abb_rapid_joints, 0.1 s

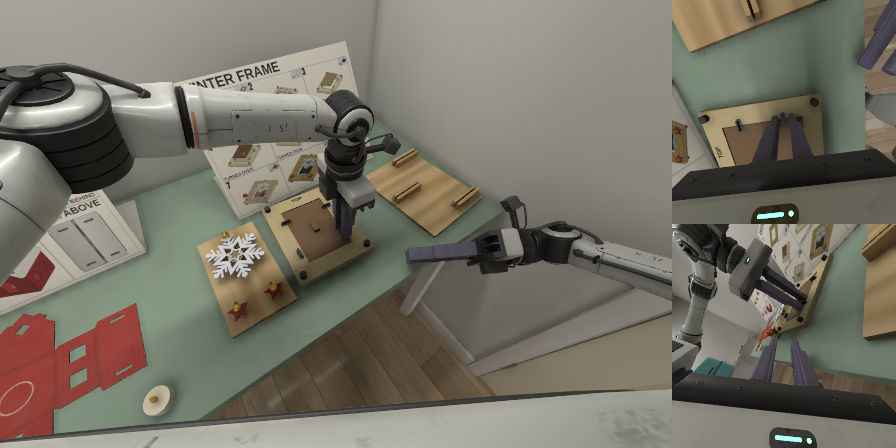R joints 38 68 -72 91 -14 61 -50, 393 -173 852, 6 99 -15, 36 -16 -92, 26. L joints 93 0 -106 69 -81 76 4, 487 -43 831, 0 0 -100, -90 -43 0, 18. Torso joints 321. Base. Head -4 52. Camera 145 -5 1283, 62 -4 -79, -7 -100 0
T_ROB_R: MoveAbsJ [38.2,68.2,-71.6,91.3,-13.8,60.7,-50.5], vmax, fine, tool0;
T_ROB_R: g_MoveTo 25.7;
T_ROB_L: MoveAbsJ [93.3,-0.3,-106.1,69.3,-81.1,76.2,3.6], vmax, fine, tool0;
T_ROB_L: g_MoveTo 18.3;
Set_torso [321.4];
Set_base [0.0,0.0,0.0];
Set_head [-3.8,51.9];

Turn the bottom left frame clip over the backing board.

T_ROB_R: MoveAbsJ [38.2,68.1,-71.7,91.3,-13.8,60.7,-50.6], vmax, fine, tool0;
T_ROB_L: MoveAbsJ [93.8,0.0,-105.6,70.0,-80.9,76.7,0.8], vmax, fine, tool0;
Set_base [0.0,0.1,0.0];
Set_head [-4.0,51.9];
